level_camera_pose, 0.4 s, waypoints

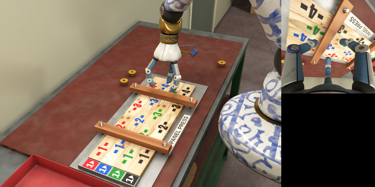R 65 622 933, -8 98 -16, -45 -18 -87, 67, tips 0 -39 147, 37 22 147, -36 21 147. Base. Camera 722, -2 58 81, 100 3 0
R516655483492598484455482413067t500500500i500500500m500500500 B500500500

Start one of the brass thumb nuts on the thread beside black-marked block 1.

R495657502496600493422493438048t500508500i491495500m508496500 B500499500
